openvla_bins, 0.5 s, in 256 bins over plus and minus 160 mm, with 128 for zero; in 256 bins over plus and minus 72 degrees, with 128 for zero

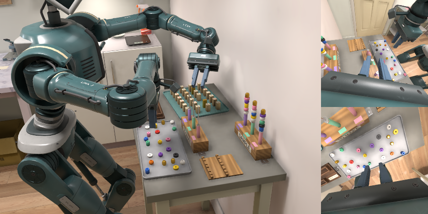R -25 50 1101, 6 88 46, -8 47 -88, 26. L 135 -82 1169, -26 88 -40, -94 -12 33, 22. Base. Camera 1478, -6 -88 -47

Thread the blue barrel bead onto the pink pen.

124 165 107 127 122 125 54 142 168 125 120 132 134 52 128 128 128
